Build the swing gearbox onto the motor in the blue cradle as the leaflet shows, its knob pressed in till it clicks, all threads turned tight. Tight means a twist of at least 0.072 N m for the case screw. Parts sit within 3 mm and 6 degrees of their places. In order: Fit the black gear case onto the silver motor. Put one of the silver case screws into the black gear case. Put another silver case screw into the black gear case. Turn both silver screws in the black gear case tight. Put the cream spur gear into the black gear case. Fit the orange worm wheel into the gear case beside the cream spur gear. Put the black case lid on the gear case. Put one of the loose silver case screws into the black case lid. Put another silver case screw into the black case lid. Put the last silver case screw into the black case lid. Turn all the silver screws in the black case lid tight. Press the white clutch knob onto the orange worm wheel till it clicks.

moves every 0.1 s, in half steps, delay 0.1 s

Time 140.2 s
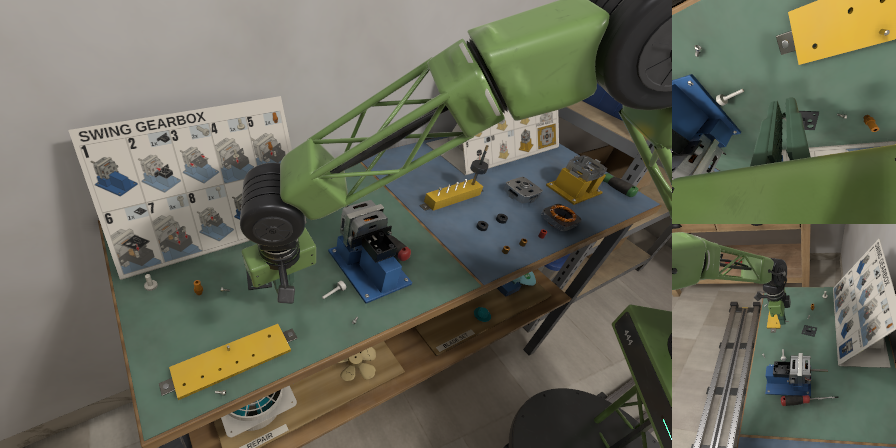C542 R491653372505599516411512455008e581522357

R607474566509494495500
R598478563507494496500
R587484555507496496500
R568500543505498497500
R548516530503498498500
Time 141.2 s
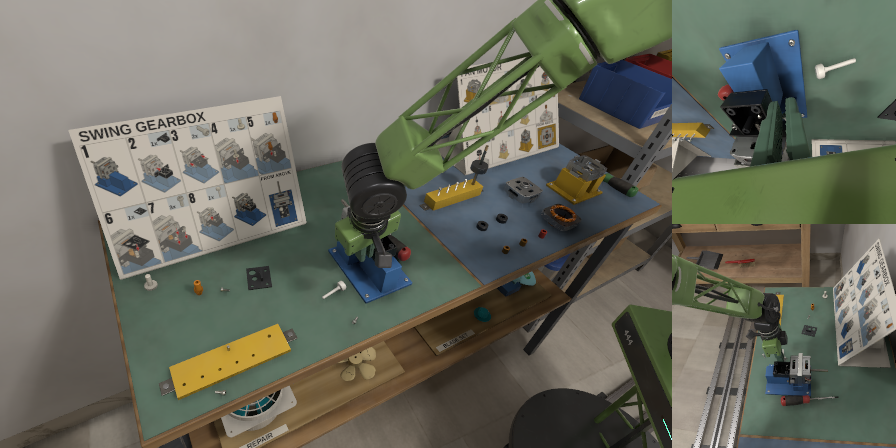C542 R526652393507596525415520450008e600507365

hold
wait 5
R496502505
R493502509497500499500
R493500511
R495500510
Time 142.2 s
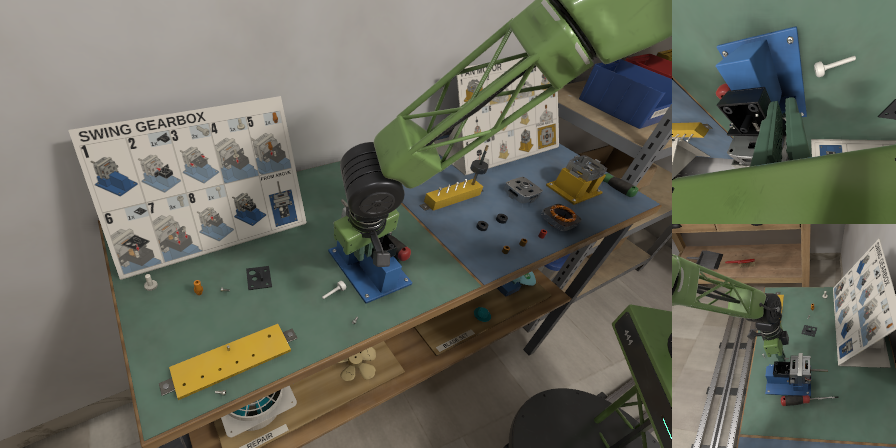C542 R525652394507597525415519450008e599508366

R495500510
R496500512
hold
hold
hold
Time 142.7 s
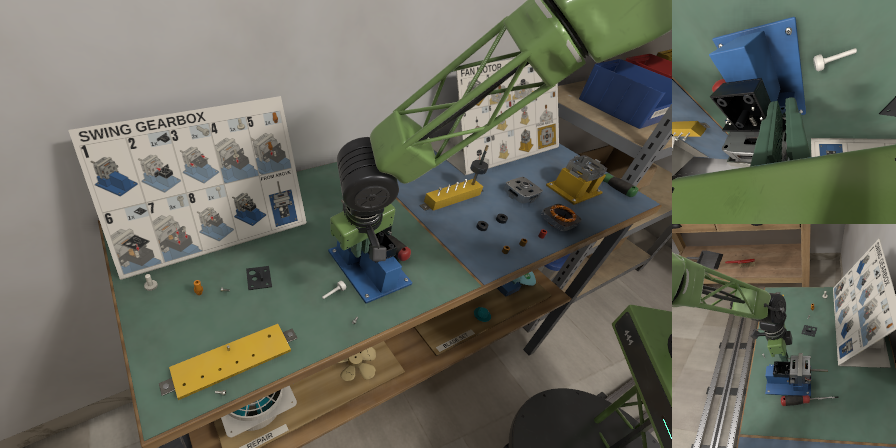C542 R524652396508597524415519450008e599508368

hold
R499502503
R498504504
hold
R497500502
hold
R498498504
R498496504
R499496505
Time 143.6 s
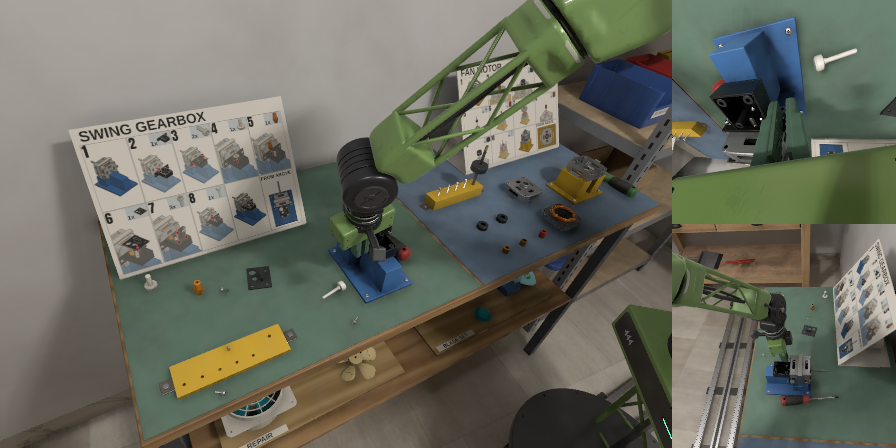C542 R524652396508597524415519450008e599508368

R500498504
R501500506
hold
R500502504
R498504504
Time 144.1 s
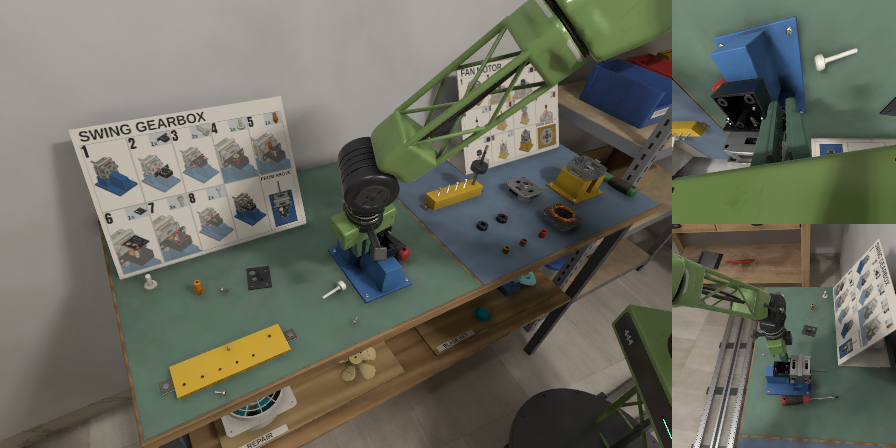C542 R524652396508597524415519450008e599508368

hold
R497502502
R497498502
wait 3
R498500504
R498502504
R498504504
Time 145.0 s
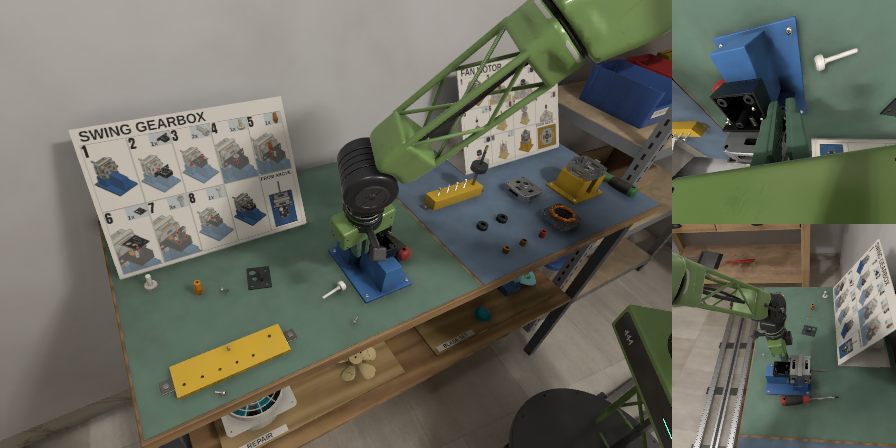C542 R524652396508597524415519450008e599508368

R497504502
R496502500
R494498501
R494496501
hold
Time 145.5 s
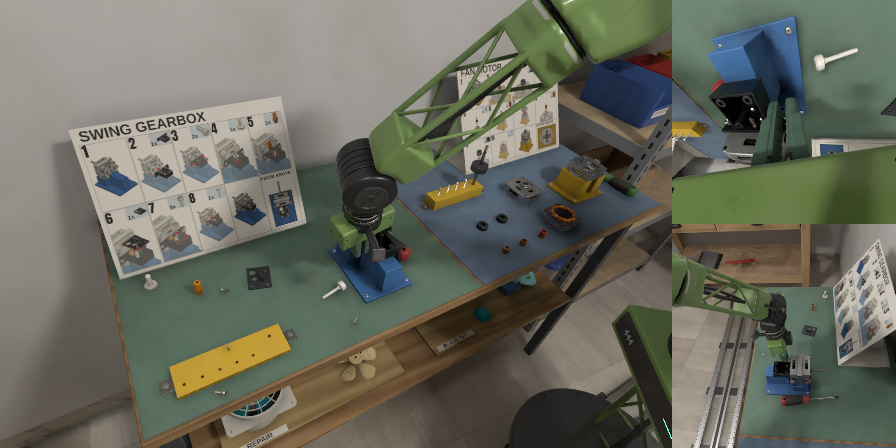C542 R524653396508597524415519451008e598509368

R497494502
R499494503
R501494502
R502496503
R504498502
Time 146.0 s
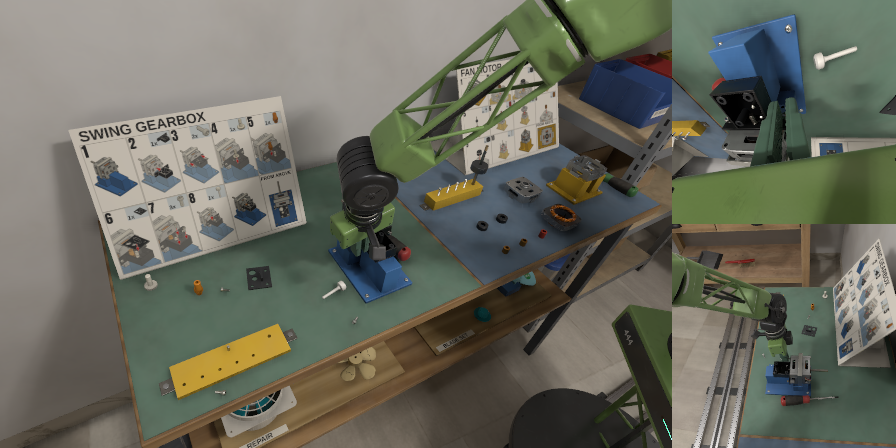C542 R524652396508597524415519450008e599508368

R504502502
hold
R503504501
R503506501
R500506500
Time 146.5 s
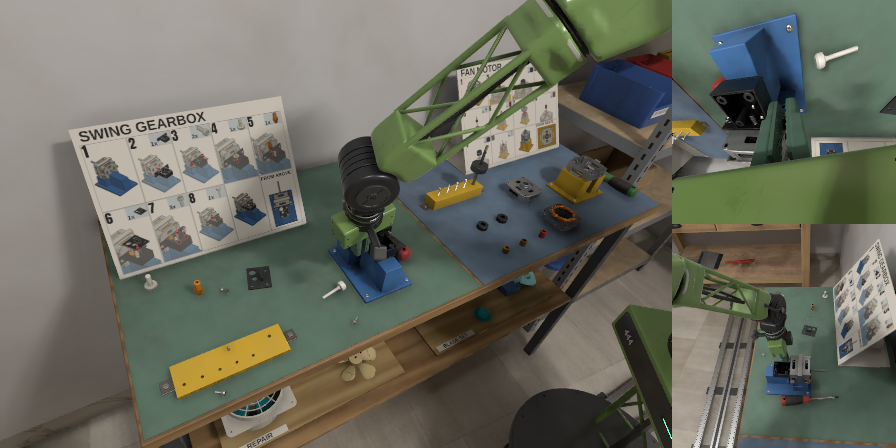C542 R524652396507597524415519450008e599508368

R499506498
R499502498
R500498500
R500498500
hold
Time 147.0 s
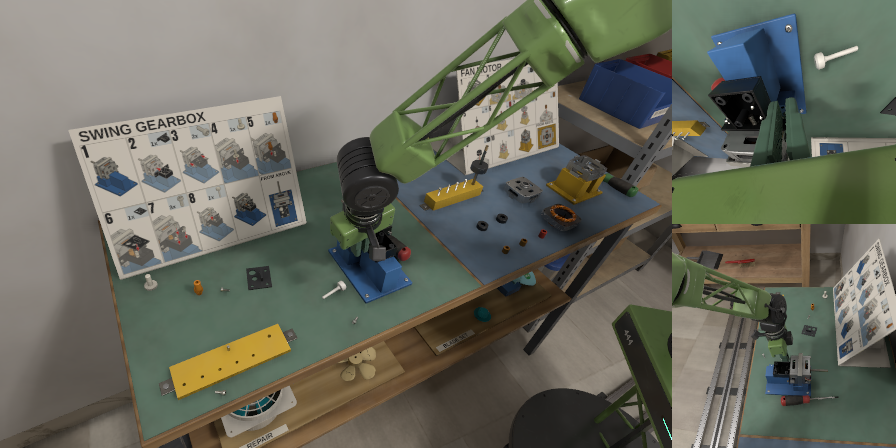C542 R524652396508597524415519450008e599508368

hold
R499500503
R498498504
R497498507
R495500508
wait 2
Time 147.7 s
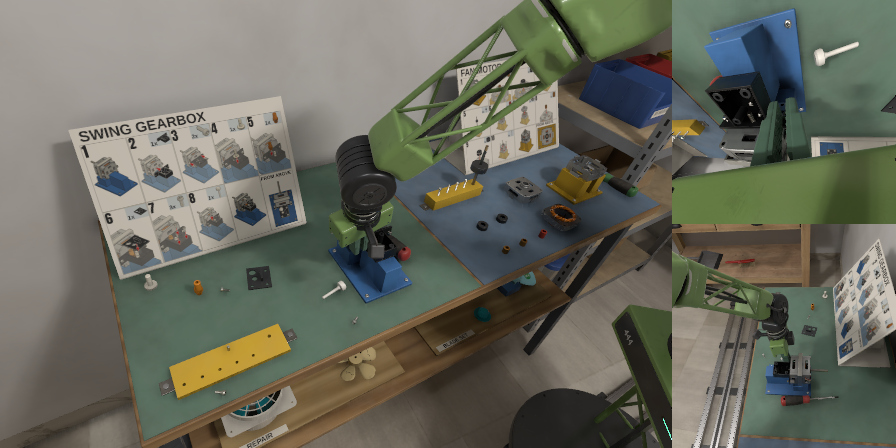C542 R523652397508597524415519450008e598509369

hold
R498498501500500500510
R498498501500500500506
R499500498
hold
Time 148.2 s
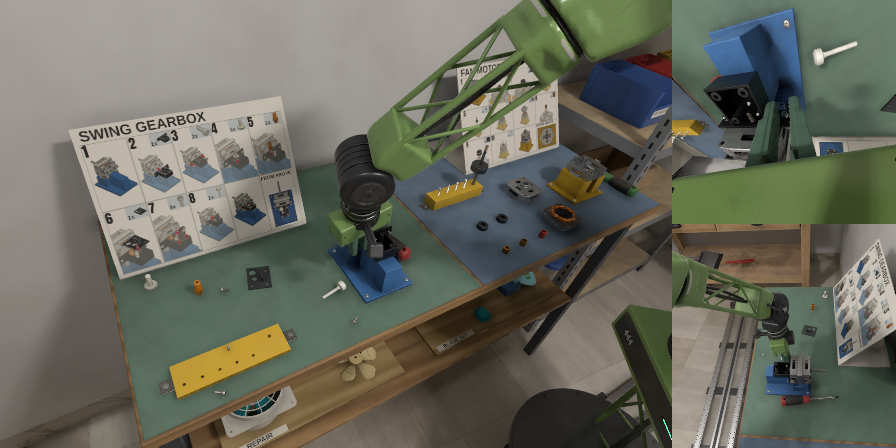C542 R523652397508597524415519451014e598509369

R499496498
R498470492
R501446490497500502540
R525442503481504507540
R546458522468508510540
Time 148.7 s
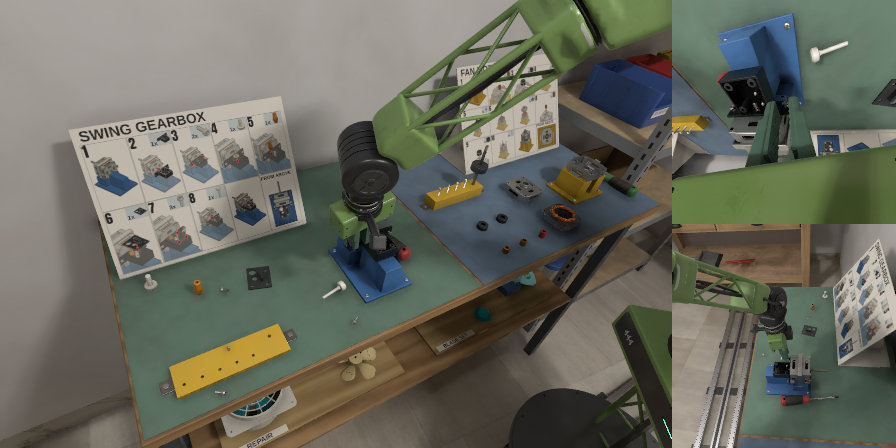C542 R523644396507598521415517450018e602506367

R546492526469506511540
R532528518477504509540
R515540510486504504540
R507532503494502501539
R500518500
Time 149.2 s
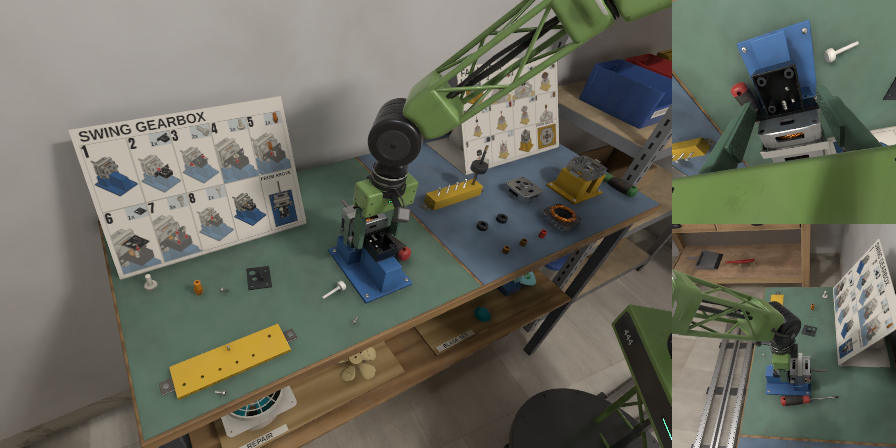C542 R532646401500600500412500453086e611501377

R500514500
hold
hold
hold
hold
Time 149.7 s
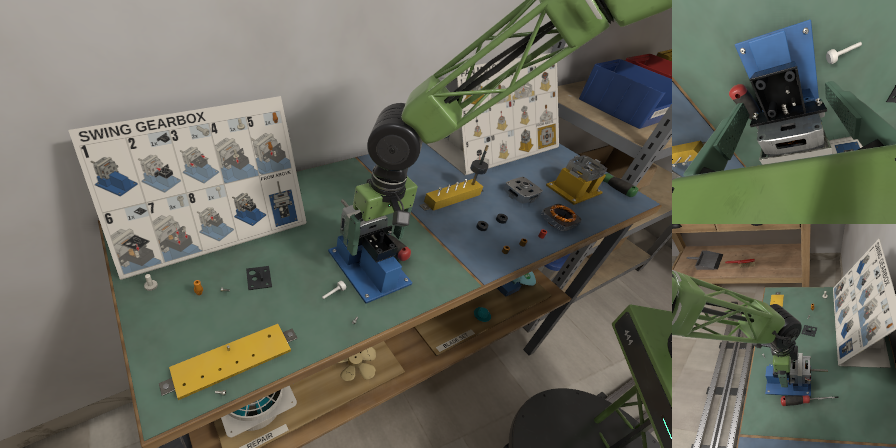C542 R532648401500600500412500453104e610502378

R493500497
R487504494
R490520495
R493536497
R493548497
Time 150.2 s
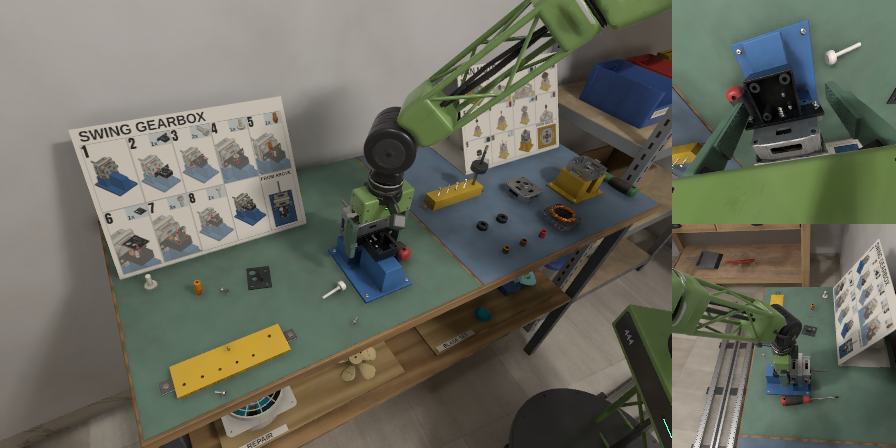C542 R531651400500600500412500453104e608503378

R496546498
R509530504
R522508510
R520482509
R507462503
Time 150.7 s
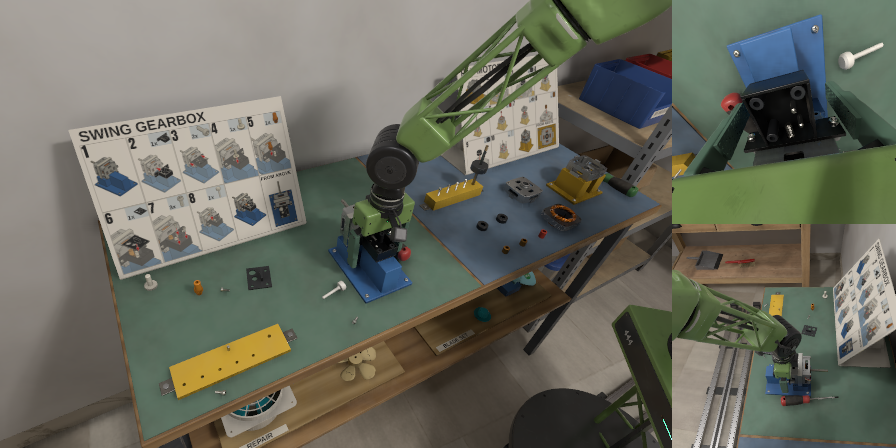C542 R533657401500600500412500453104e604506380

R504454502500500500500
R501454502
R490472495
R477492488
R479518492
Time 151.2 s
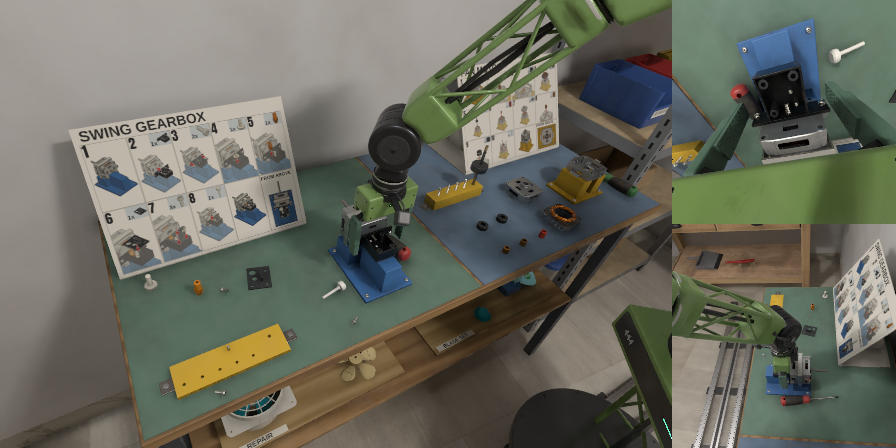C542 R532648401500600500412500452104e610502378

R493536497
R495546496
R497546499
R510530505
R521508511
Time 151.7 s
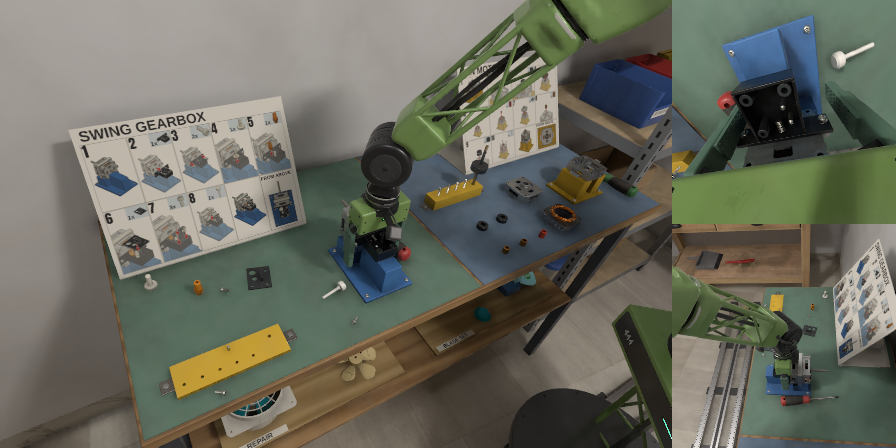C542 R531657400501600500412501453104e604506379

R520480509
R507464503
R504454502
R501454502
R490470495
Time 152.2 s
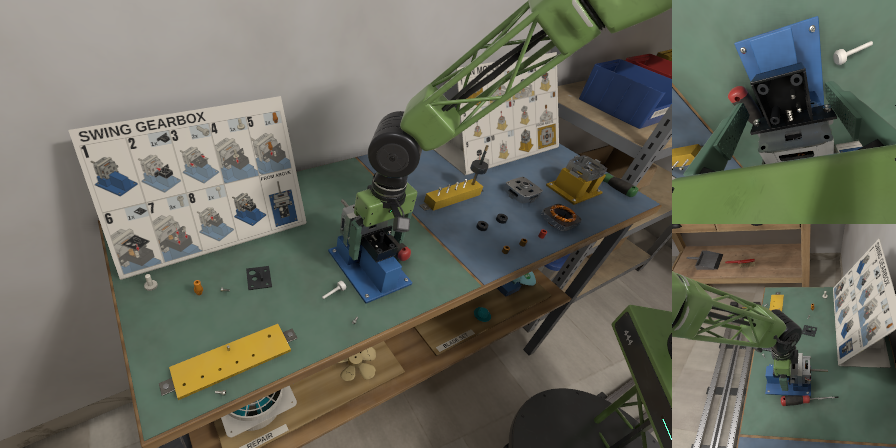C542 R533651401500600500412500452104e608503379

R477492488
R480520491
R493536497
R493546497
R497546499
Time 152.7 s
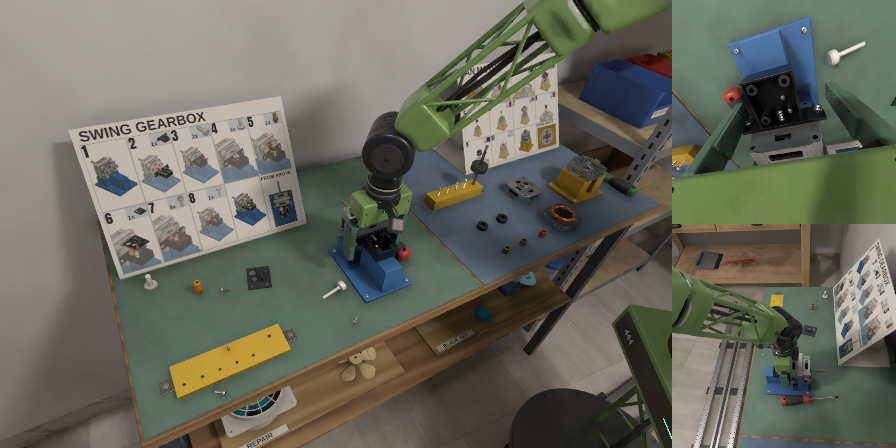C542 R531653401501600500412501453104e606504378

R509530504
R521508511
R520482509
R507462503
R504452502
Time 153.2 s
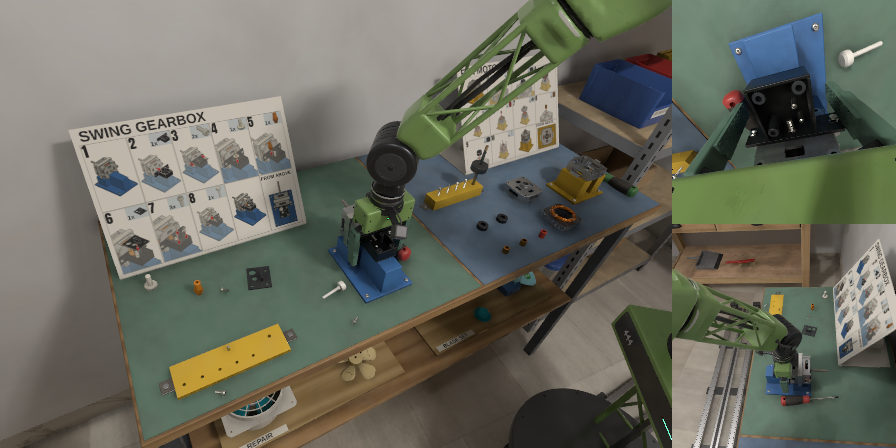C542 R533656401500600500412500452104e605506380

R501456502
R490474495
R477492488
R480518491
R493536497
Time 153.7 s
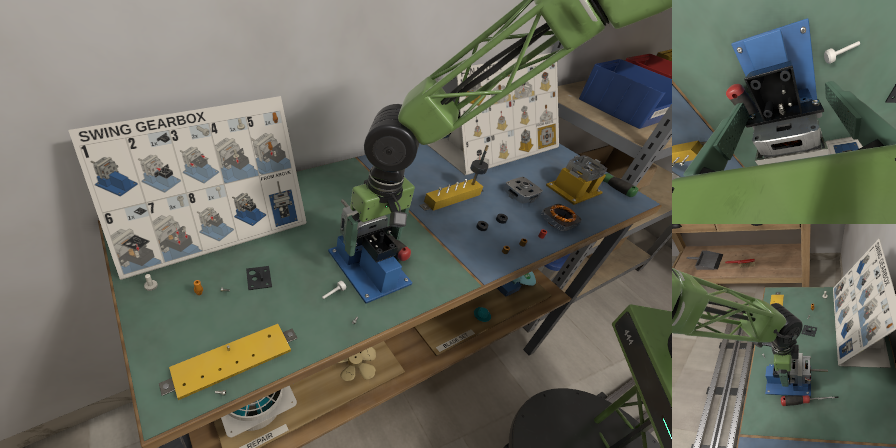C542 R531649401501600500412501453104e609503378

R493546497
R497546499
R509530504
R522510510
R522488513503500493500
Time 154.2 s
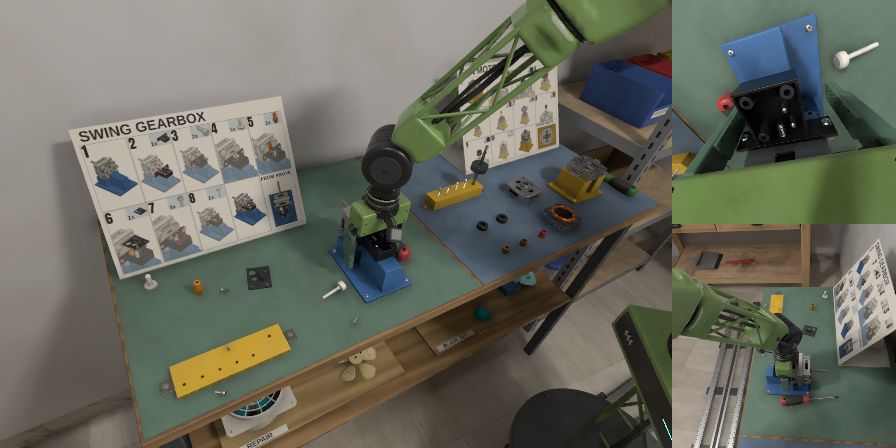C542 R532658401501600500412501453104e603507380

R511476510506500487500
R511470507508500486500
R512466509510500485500
R515466510509502483500
R515466510507502484500
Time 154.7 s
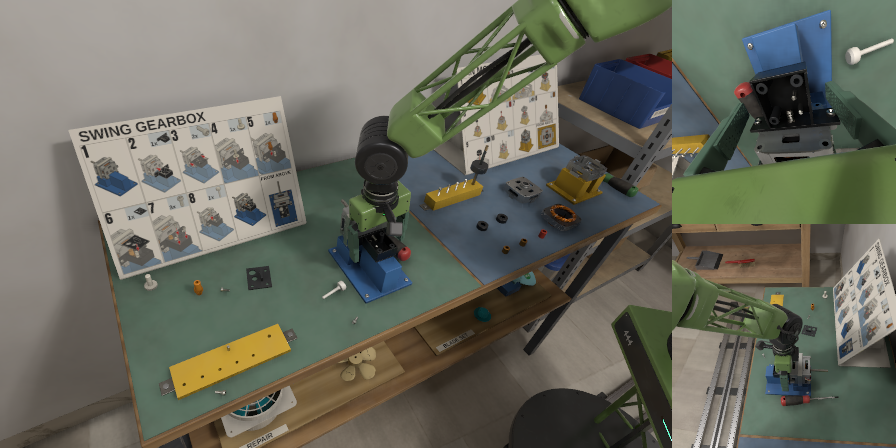C542 R534652402513599507413515452104e604506377

R515466510508502486500
R514466508510502485500
R514466508511502484500
R512468509511502484500
R514476508
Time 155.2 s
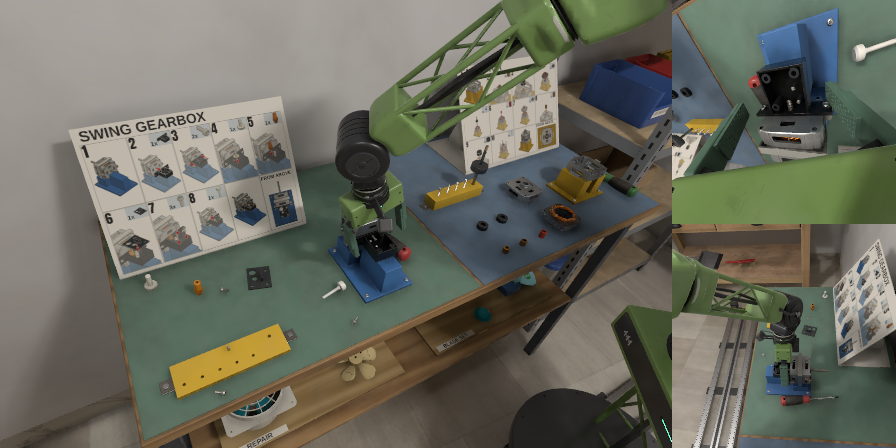C542 R534646402527595515417530454104e601508374

hold
hold
hold
R511488507
R505490504502504496500
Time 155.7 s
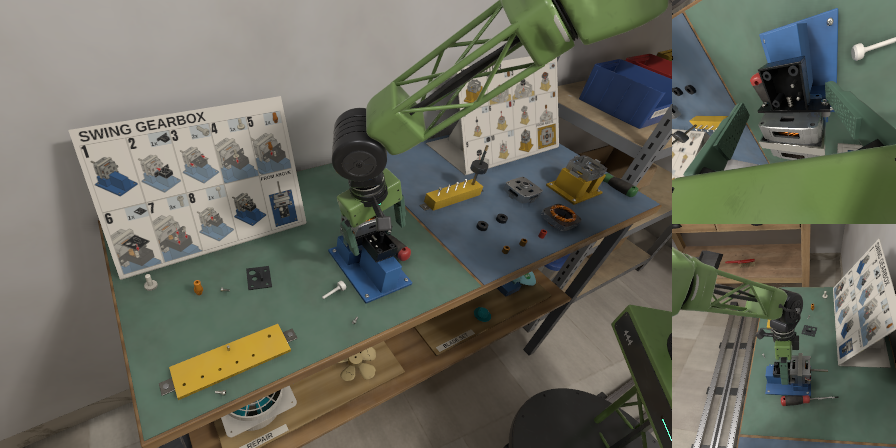C542 R533645402527595515417531454104e601508374

R498500501495502510500
R496518500487502529500
R496554500481502539500
R497582499480502537500
R503560505488502523500
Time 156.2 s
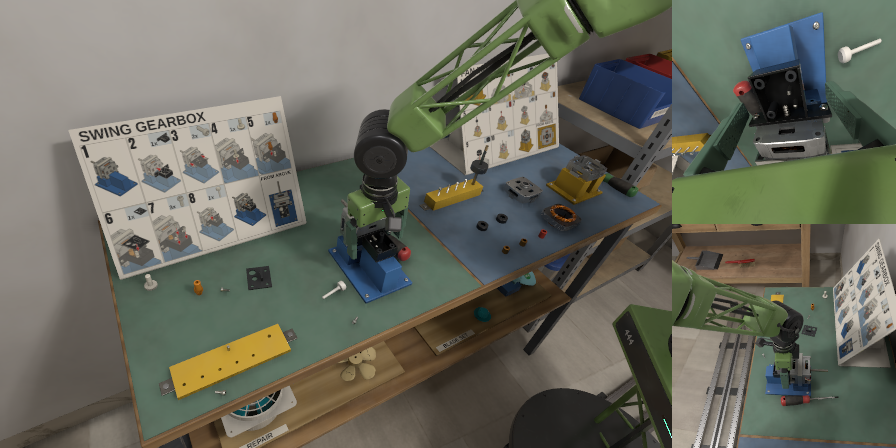C542 R533653402507600503413507452104e605505377

R510516505
R511482503
R510462501
R508448502
R504450502
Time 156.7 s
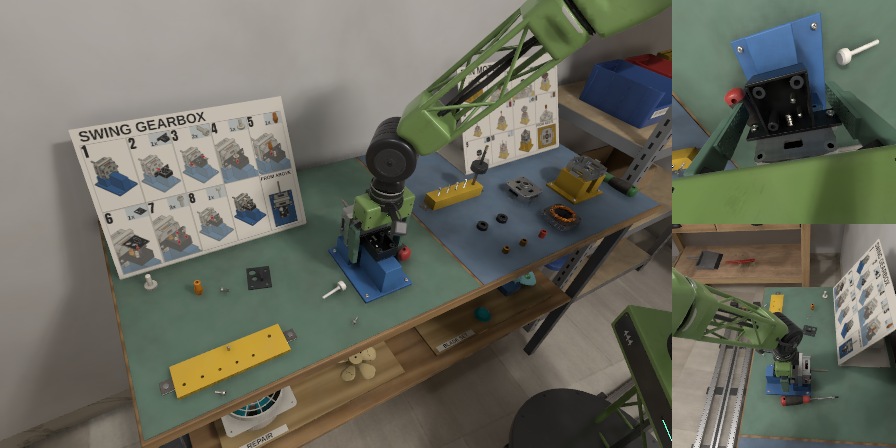C542 R533653402500600500412500452104e606505380

R500468500
R496486498
R497520499504500495500
R500548500507500489500
R505538504
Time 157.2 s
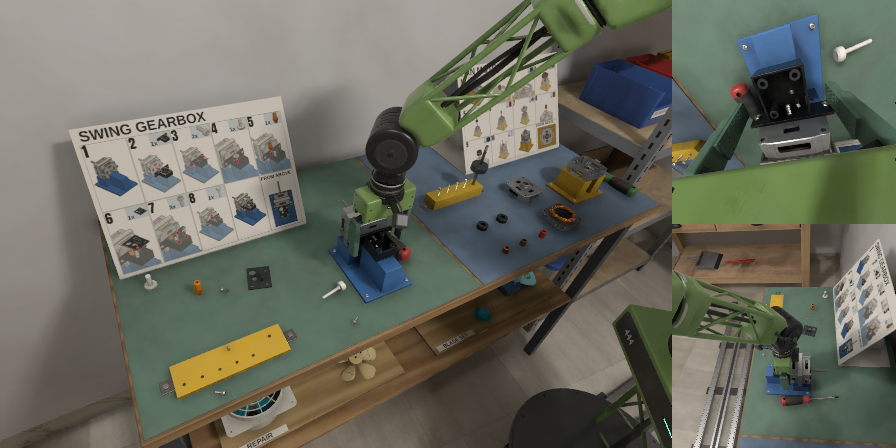C542 R533652402504600502412504452104e608503379

R511506507502502496500
R515484510505500492500
R515476510506500487500
R517466509508500486500
R517462509510502485500
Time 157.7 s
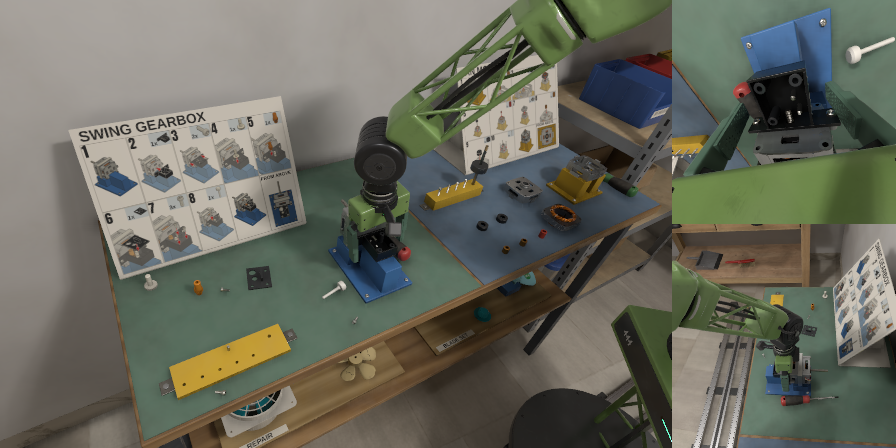C542 R534653403513599507413515452104e604506378

R516462507508502486500
R514462508508502486500
R511460507508502486500
R511460507509502488500
R512466509506502494500
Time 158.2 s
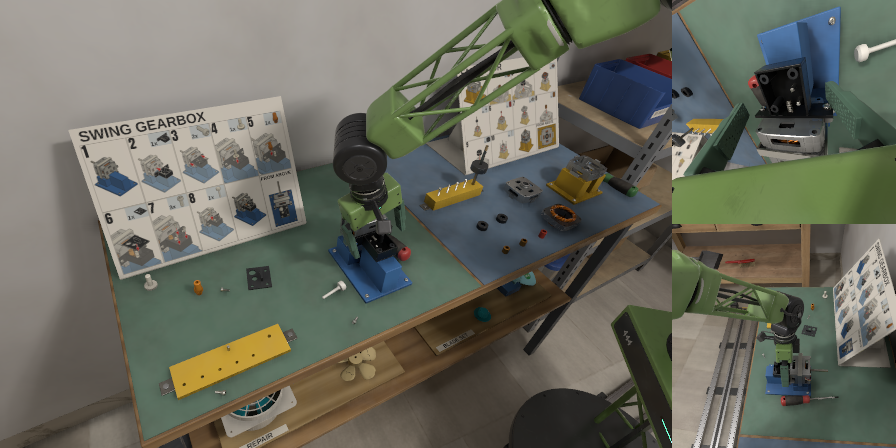C542 R534647403528595515417532454104e600508375

hold
R515478510
hold
hold
R510482505
R504488502501504502500
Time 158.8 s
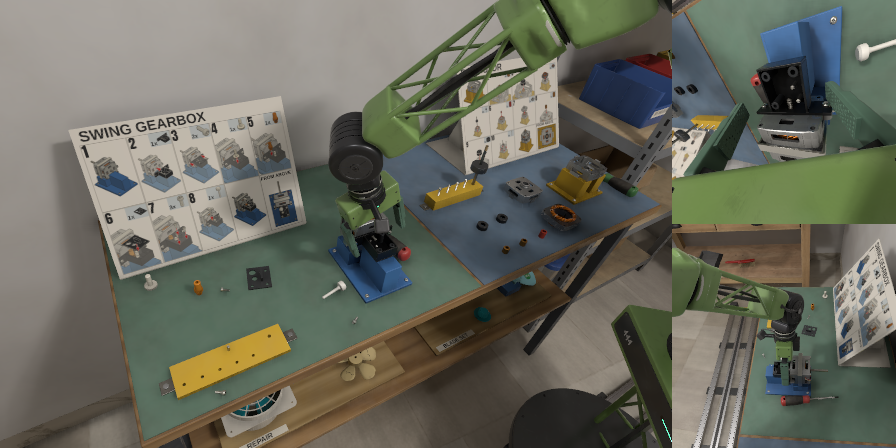C542 R534646402530594515418534454104e599509374

R499498498493502516500
R493510497486502532500
R489514493489502528500
R483514491495502515500
R483518491497502507500
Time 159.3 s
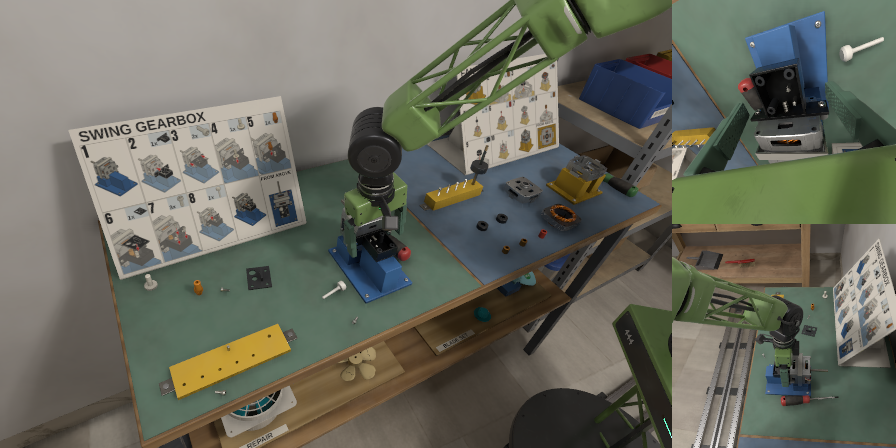C542 R532649401514599508413516453104e604506376

R490518495498500501500
R487522494501500497500
R484526493504500495500
R486532492505498492500
R489536493504498488500
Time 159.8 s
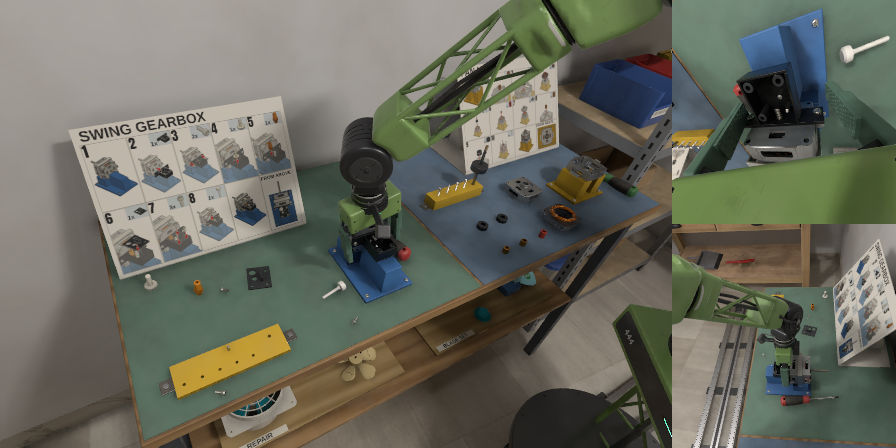C542 R531652401519597511414522455104e599509376

R490538495504498488500
R490536495502498492500
R489532493497498499500
hold
R484524489492496510500
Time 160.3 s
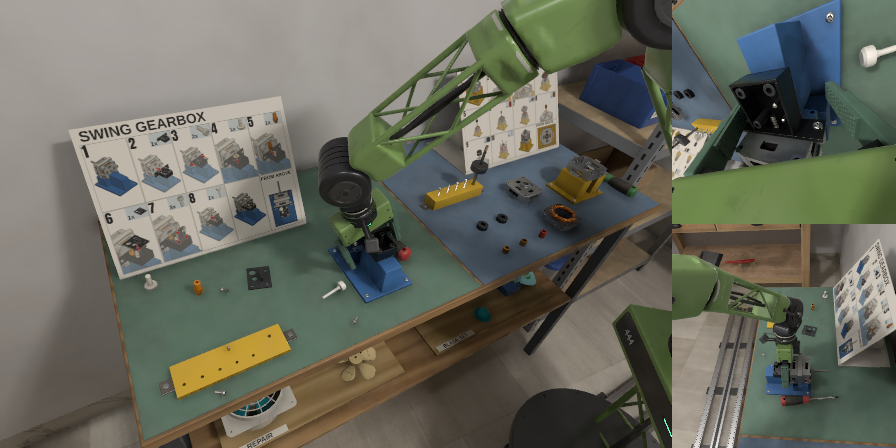C542 R533655402535592519418539458104e591516374

hold
R482520490489498513500
R476514484481498530500
R470504481471498550500
R467496480467498557500
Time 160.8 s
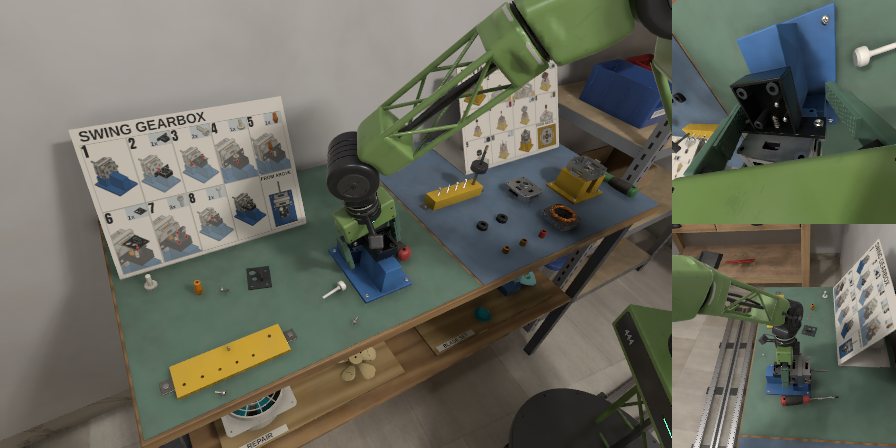C542 R532655402524596513415528455104e594513375

R467492480468498556500
R471494482473498549500
R472496484476498542500
R472496484479498536500
R479498489487498524500
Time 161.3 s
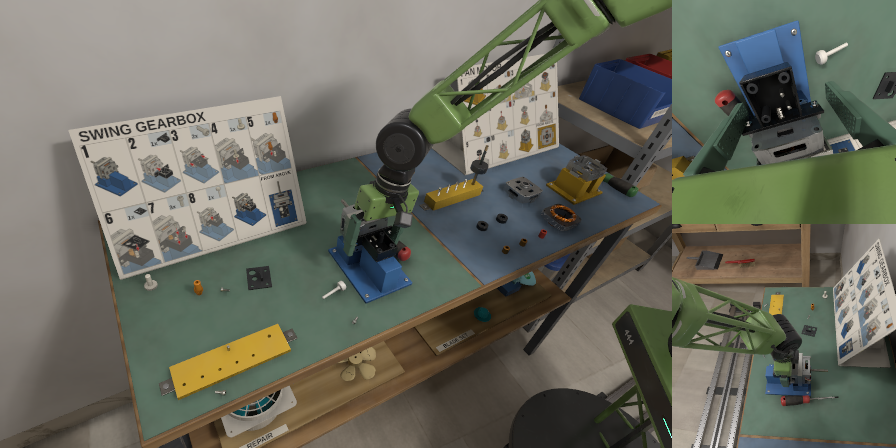C542 R530650400486599492413484454104e611502380

R489504493
R497512495502498496500
R505512497507498484500
R506482499504498488500
R509448504501500495460
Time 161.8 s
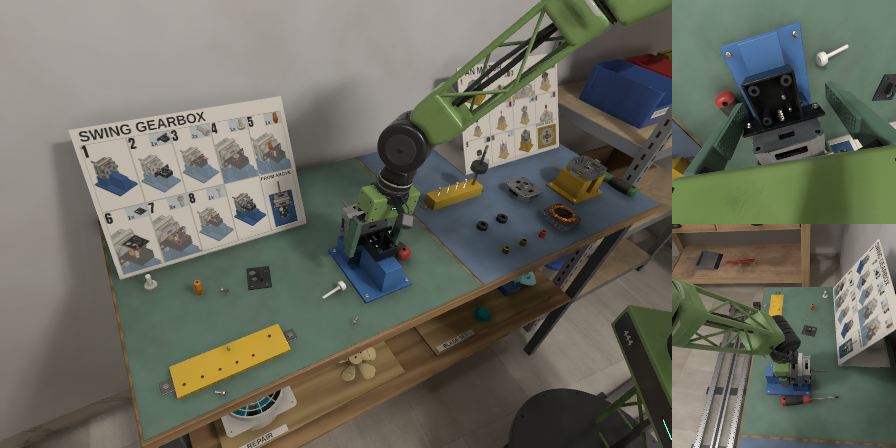C542 R531651400489599494413488453104e611502380

R535444519502500496460
R556472532503500493460
R548512530501500495460
R524536513502500496460
R508532505502500496460
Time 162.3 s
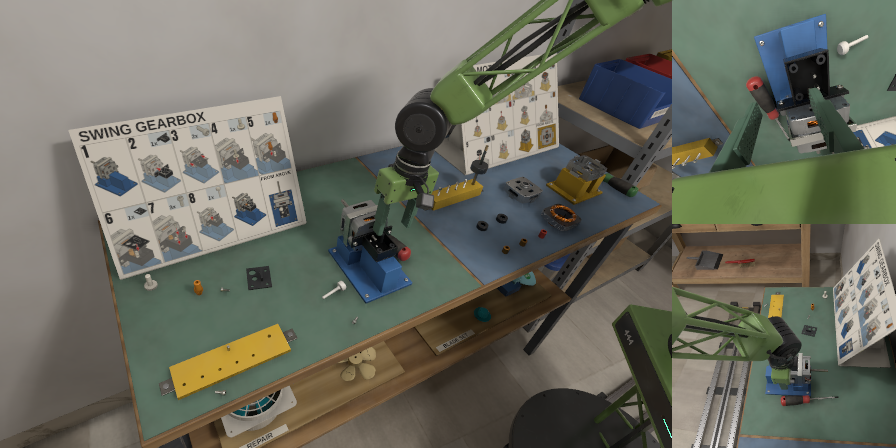C542 R541644406493600496412492453056e620497381

R503510501502500499465
R503504501500500500500
R500502500
hold
R500502500
R499514498
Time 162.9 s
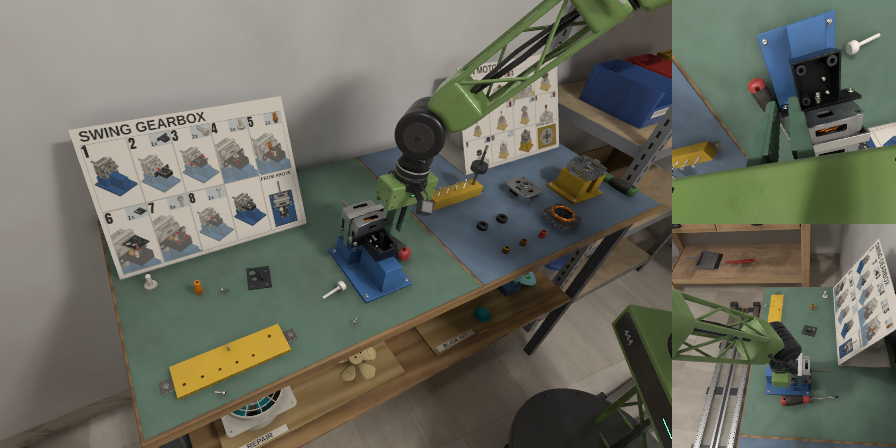C542 R541647406494600497412493453013e618498382

R497524499
R497524502
R498514504500500500487
R498508501
hold
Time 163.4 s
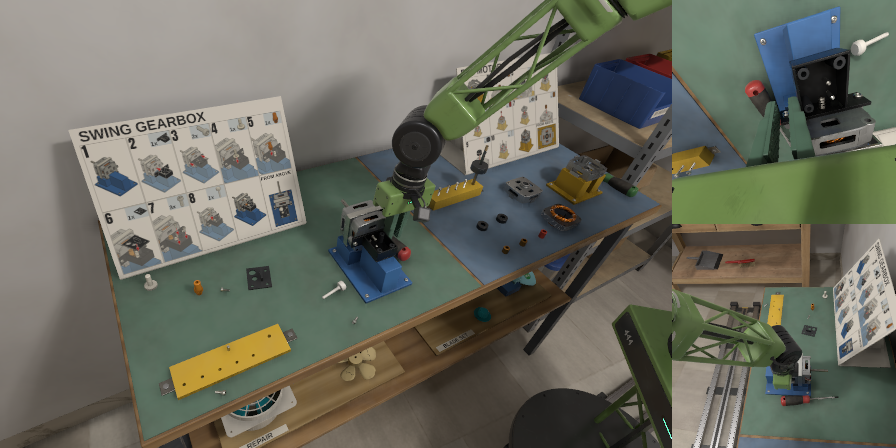C542 R541651406494600497412493453013e615500383

R498502501
hold
hold
R498502501499500503500
R496502500495500510500
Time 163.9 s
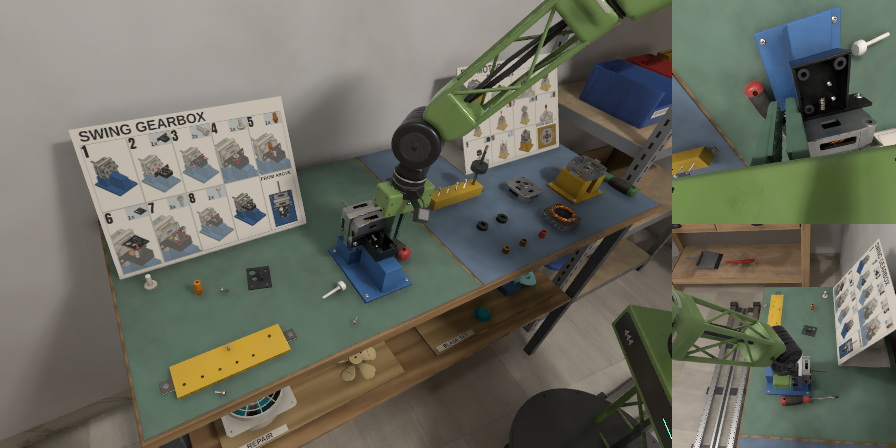C542 R541652406494600497412493453008e615500383

R495502499489500521500
R495500499487500524500
R495500499488500523500
R495500499487500522500
R495500499489500521500
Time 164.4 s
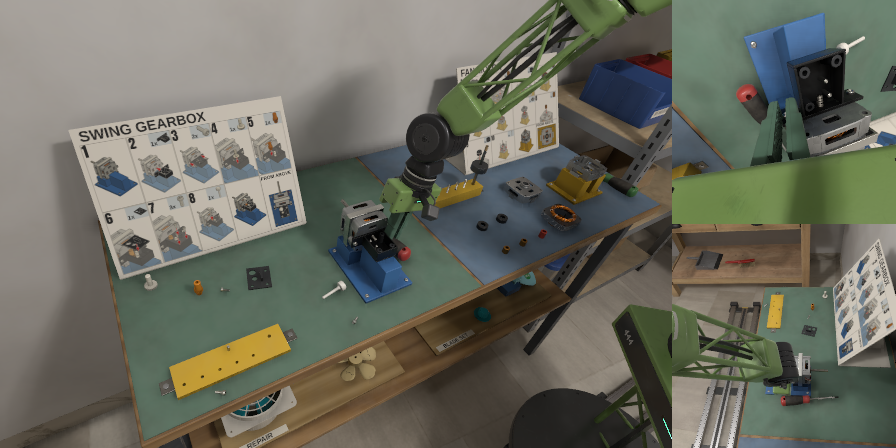C542 R540652406477596487415474454008e619499386

R495500499489500521500
R495498499489500521500
R495498499489500521500
R495498499489500521500
R495498499490500518500
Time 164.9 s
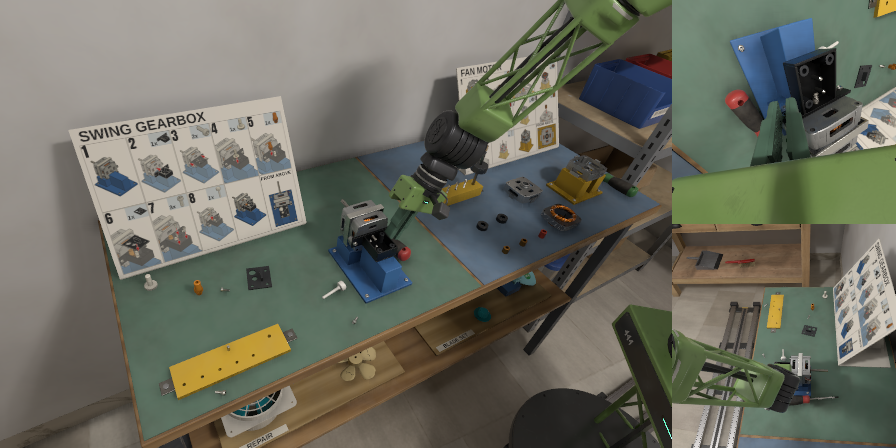C542 R539651405458588477423453458008e621498392

R496498500495500510500
hold
hold
R497500499501500502510
R497500499501500502506
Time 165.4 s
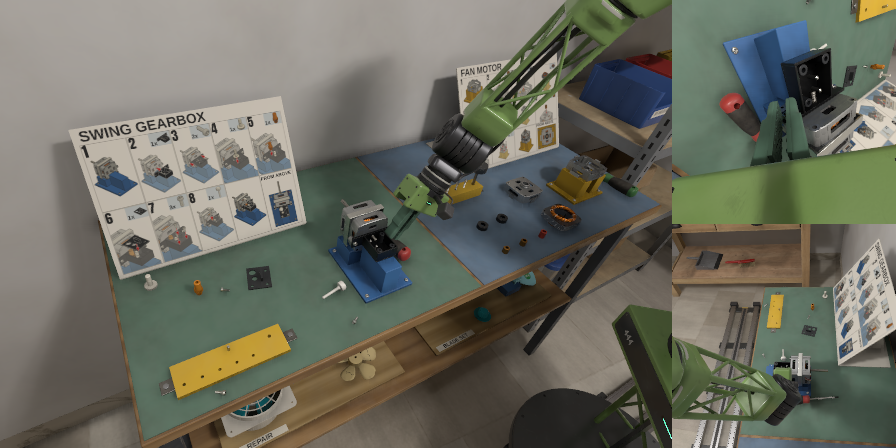C542 R539651405451583473427445460008e622499394

R498500501500500500500
R503498501503500493500
R505494501507500484500
R510488501509500480500
R514470503503496482500
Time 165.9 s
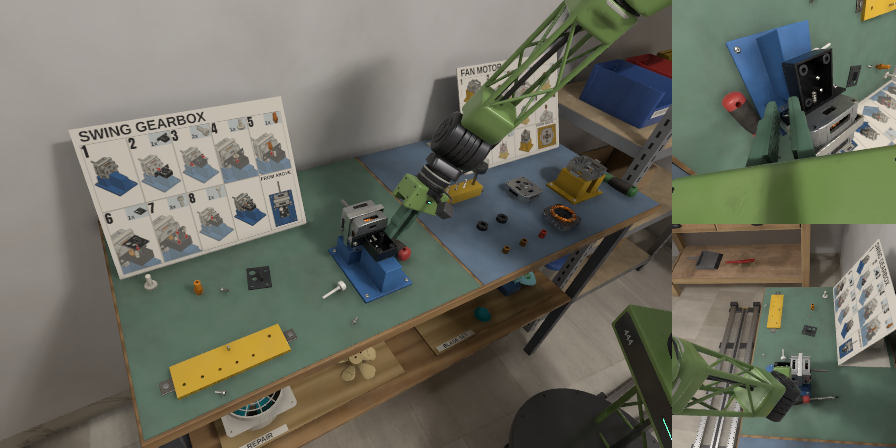C542 R539650405456586476424449459014e622498392

R519448505493488485500
R510450494486480480500
R489470478480476470500
R473486470479472461500
R471494471487472452500
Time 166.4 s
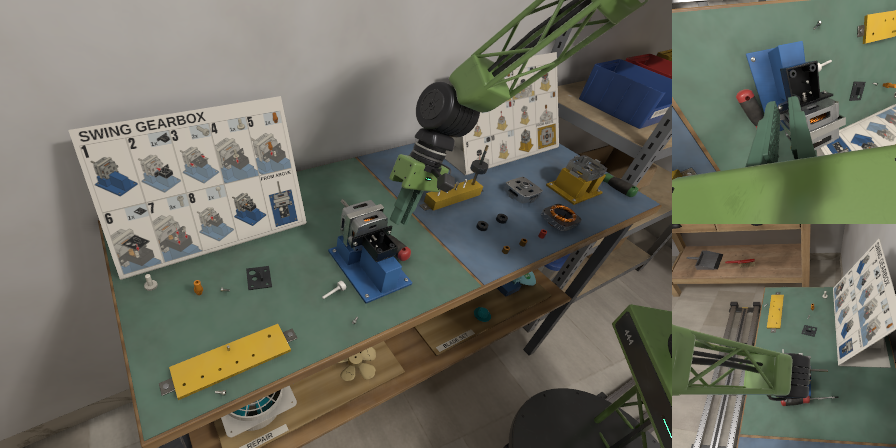C542 R541640404477591465421462452014e624497391

R472498473496472442500
R471502475509474434500
R473502481527476428500
R469504484545480427500
R465508488560482429500
